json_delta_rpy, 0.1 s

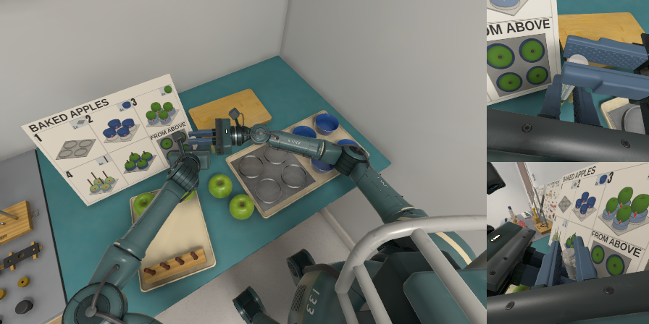R 644 63 172, 47 88 1, 88 -47 0, 17. L 638 65 124, 70 -42 -58, -51 -86 0, 15. Base. Camera 195 177 774, 42 -29 -86, -54 -84 2

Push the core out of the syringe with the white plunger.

{"right": {"position": {"x": 0.3, "y": 0.6, "z": 11.2}, "grip": 0.00}, "left": {"position": {"x": 0.0, "y": -0.2, "z": -0.7}, "grip": 0.00}}
